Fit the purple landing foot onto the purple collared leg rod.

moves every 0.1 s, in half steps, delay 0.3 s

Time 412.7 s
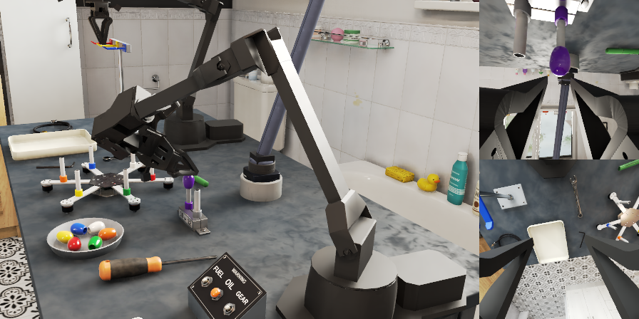C519 R404534603500600500537500407066 L480583487571548551441501581029

hold
hold
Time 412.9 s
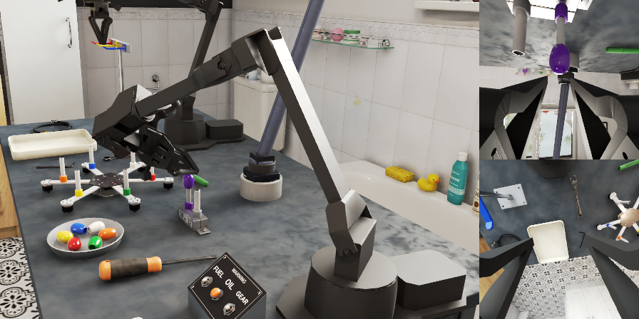C519 R404534603500600500537500407066 L480583487571548551441501581025

L499468504505500507500
L497488504503500505500
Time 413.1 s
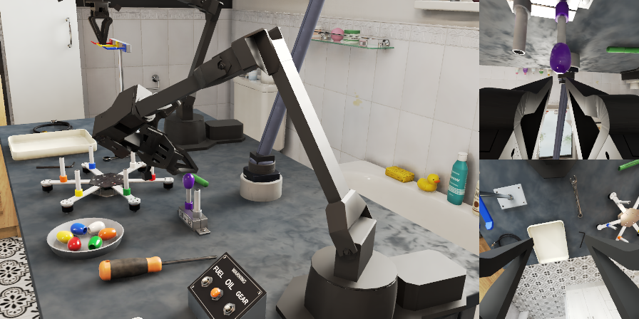C519 R404534603500600500537500407066 L481583487571548551442501581008

L498508502500500502500
L498522500498500502500
L498532498494500499500
L501534496494502499500
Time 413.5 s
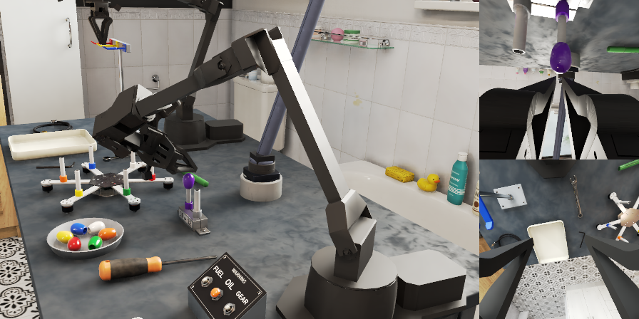C519 R404534603500600500537500407066 L481583487571548551442501581008

L503540492492502497500
L504548491491502496500
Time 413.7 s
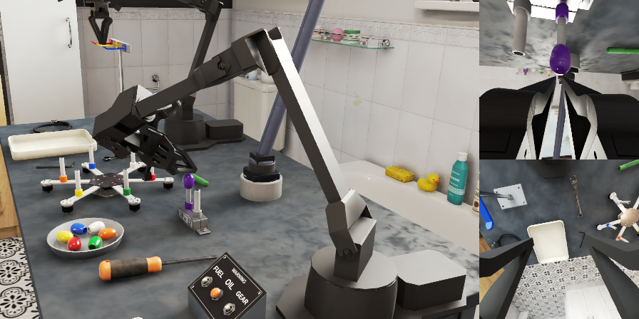C519 R404534603501600500537500407066 L480584487571549550441502581008

L504554489489502496500
L504554487
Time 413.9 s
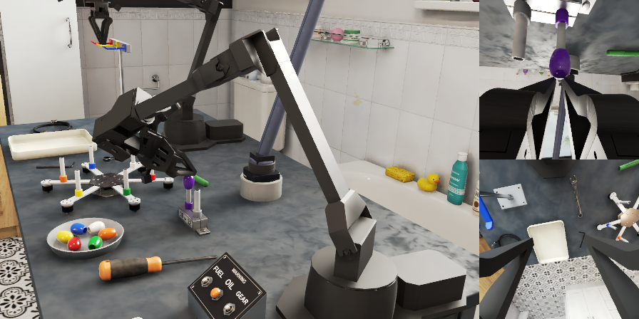C519 R404534603501600501537500407066 L480585487571549550441502581008

L504552487488504498500
hold
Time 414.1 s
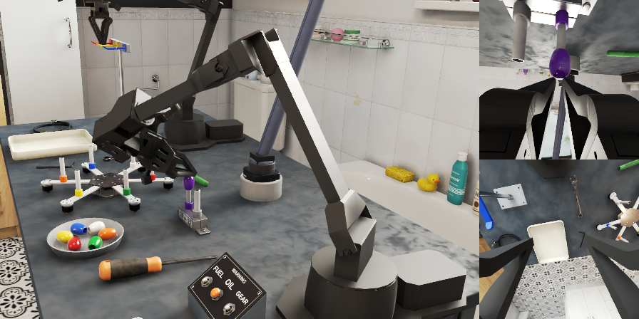C519 R404534603501600501537500407066 L480586487572548550441503581008

hold
L505516495496502501500
L504484503503502507525
L503476505505502507500
hold
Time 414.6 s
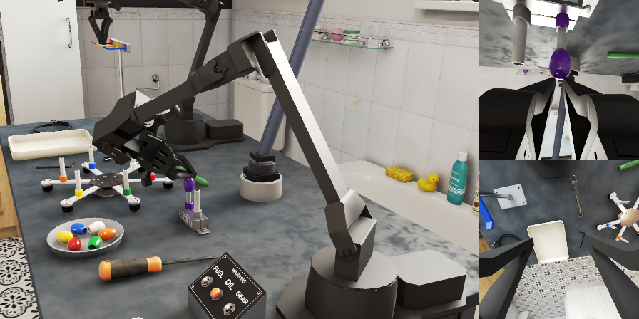C519 R404534603501600501537500407066 L480586487572548550441503581008

hold
hold
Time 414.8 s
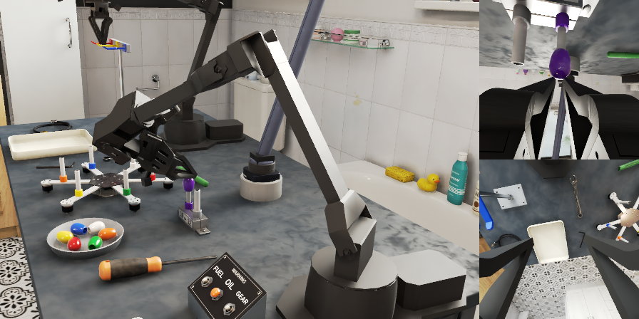C519 R404534603501600501537500407066 L481586487572548550442503581013

hold
L499474504
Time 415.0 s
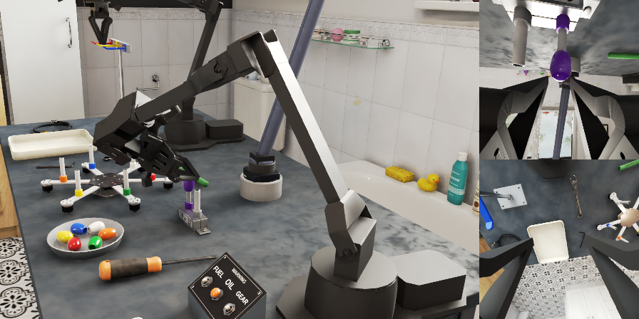C519 R404534603501600501537500407066 L481587487572549550442503581033

L496488501505500505500
L492504497504498503500
L489514494
L487518492
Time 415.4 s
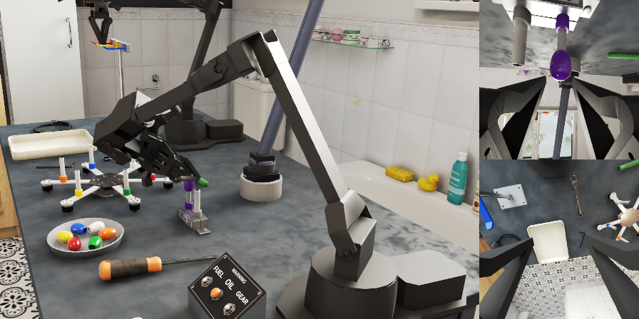C519 R404534603501600501537500407066 L481587487572549550442502581033

L489518492
L491512494
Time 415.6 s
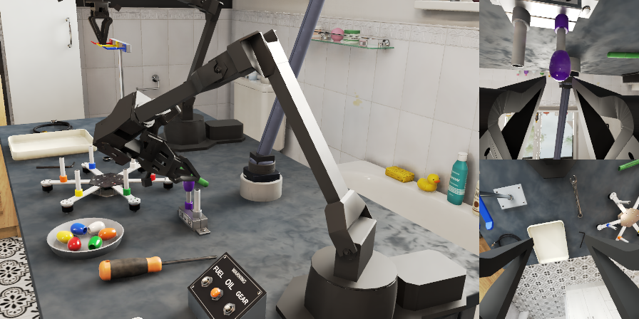C519 R404534603501600501537500407066 L480587486571549550442501581033

hold
hold
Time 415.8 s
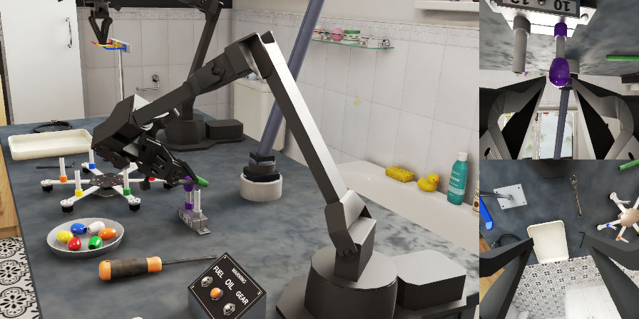C519 R404534603501600501537500407066 L479589486571549551442501581033

hold
hold
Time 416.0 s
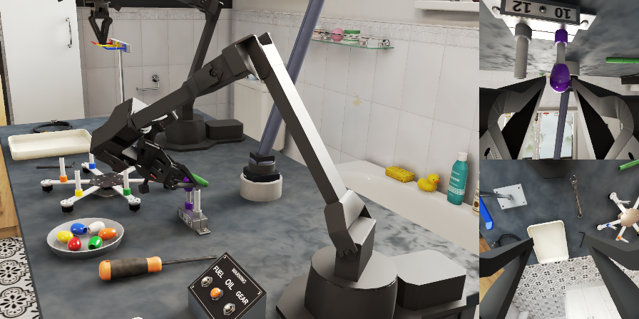C519 R404534603501600501537500407066 L479590485571548551441502581033

hold
hold
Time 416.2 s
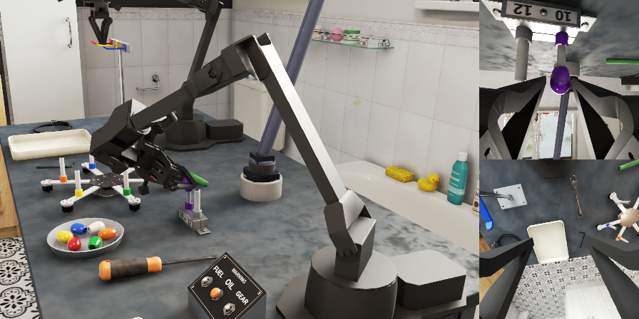C519 R404534603501600501537500407066 L479590485571548551441502581033

hold
L494496499502498502467
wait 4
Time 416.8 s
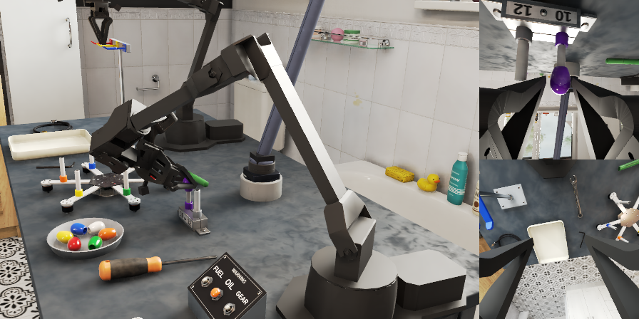C519 R404534603501600501537500407066 L479590485571548551441502581025

hold
L496482499503500505500
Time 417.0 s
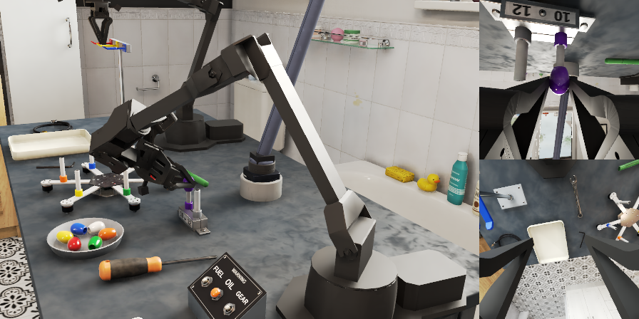C519 R404534603501600501537500407066 L479590486571548551441501581023

L493462503507500507500
L491450503506500509500
L491446505
L491444505
L491444505508500510500
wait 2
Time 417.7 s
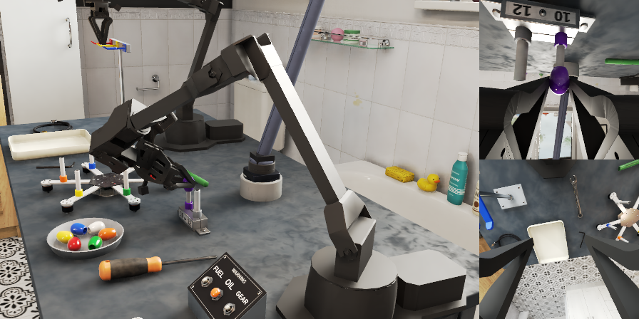C519 R404534603501600501537500407066 L479590486571549551441502581023

L493460505509500508515
L493472505507500507500
L493476505
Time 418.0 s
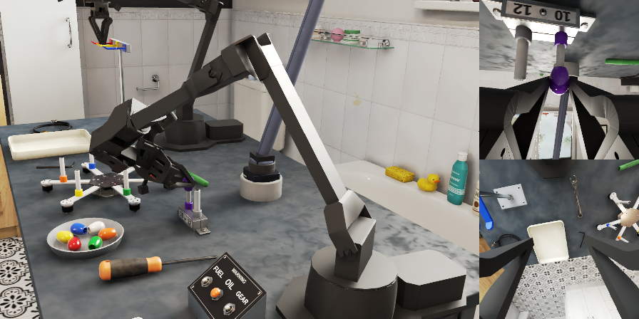C519 R404534603501600501537500407066 L479590486571549550441502581023

L491474503505500507500
L486452498505500509500
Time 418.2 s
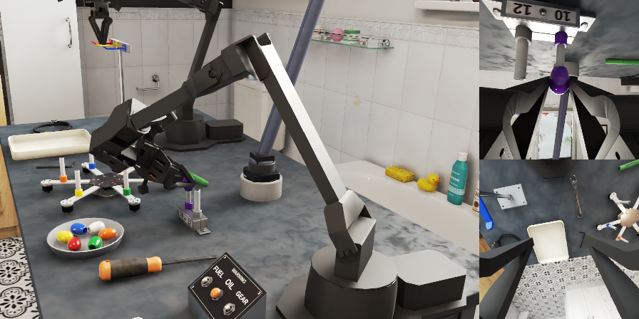C519 R404534603501600501537500407066 L479590486572548551441502581033

L477424490504500511500
L467396480
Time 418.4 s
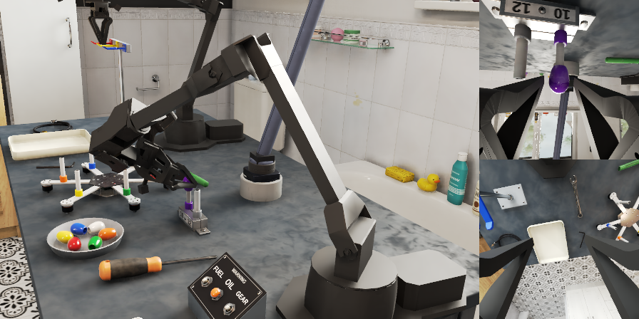C519 R404534603501600501537500407066 L479590486572548551442502581038

L458372474
L455360470
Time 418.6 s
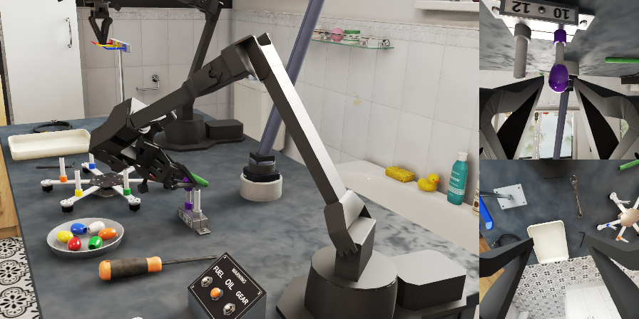C519 R404534603501600501537500407066 L478589485572548550442502581038

L455364468
L461392471507500507500
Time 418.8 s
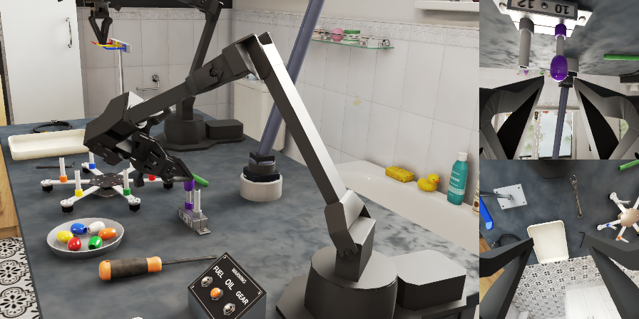C519 R404534603501600501537500407066 L476582484572549550442502581038

L468424476505500505500
L478450484504500503500
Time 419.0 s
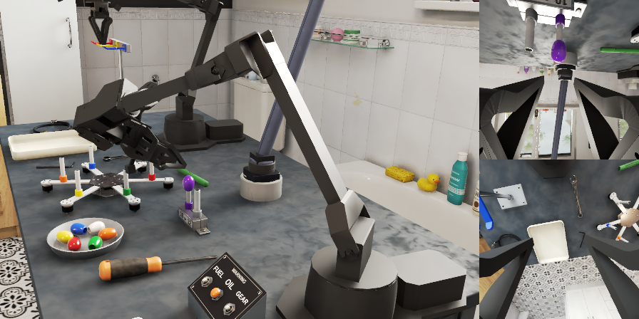C519 R404534603501600501537500407066 L472575481572549550442502581038

hold
hold
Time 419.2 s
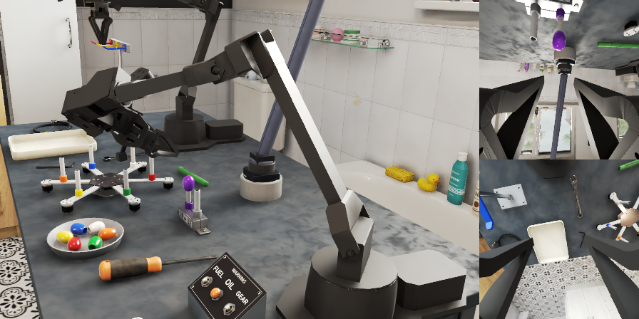C519 R404534603501600501537500407066 L469569479572548550442502581038

L496486499
hold
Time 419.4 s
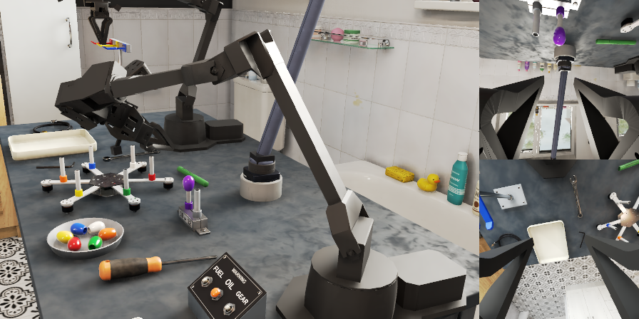C519 R404534603501600501537500407066 L468567478572549550442502581038

hold
hold
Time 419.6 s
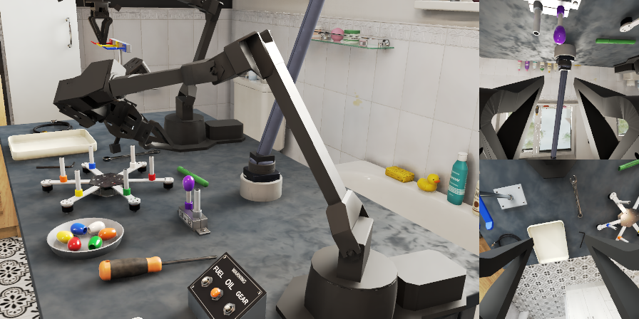C519 R404534603501600501537500407066 L468567478572549550442502581038

hold
hold
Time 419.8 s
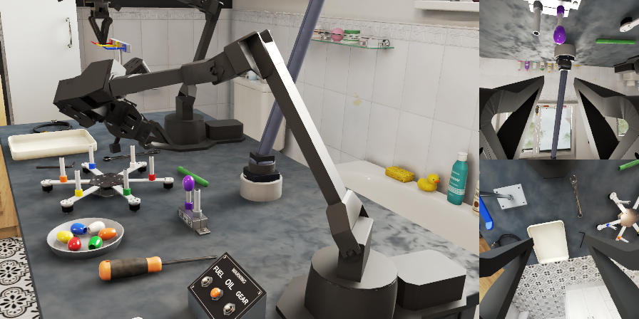C519 R404534603501600501537500407066 L468567478572549550442502581038

hold
hold
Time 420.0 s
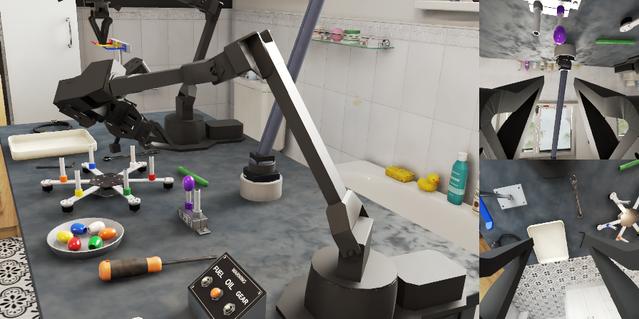C519 R404534603501600501537500407066 L468567478572549550442501581038

hold
hold
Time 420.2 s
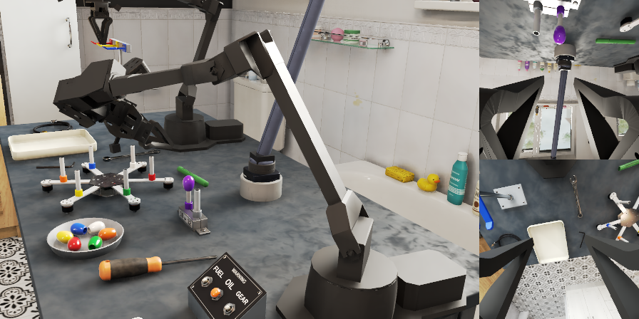C519 R404534603501600501537500407066 L468567478572549550442501581038

done
